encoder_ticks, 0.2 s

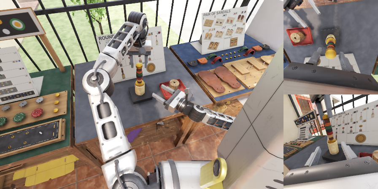R joints 50 23 -71 113 -11 -32 -116, 473 111 135, 64 76 0, 76 -64 0, 66. L joints 111 25 -92 53 -79 107 -151, 558 214 235, 0 0 -100, 1 100 0, 56. Torso joints 351. Base. Camera 16 188 666, 63 2 -77, 1 -100 -1
2621,2314,1235,3332,1925,1681,726,66,3315,2334,1000,2651,1155,3265,325,56,351,0,0,2048

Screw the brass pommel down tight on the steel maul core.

2621,2314,1235,3333,1924,1681,726,66,3324,2326,1002,2633,1156,3276,317,56,351,0,0,2048
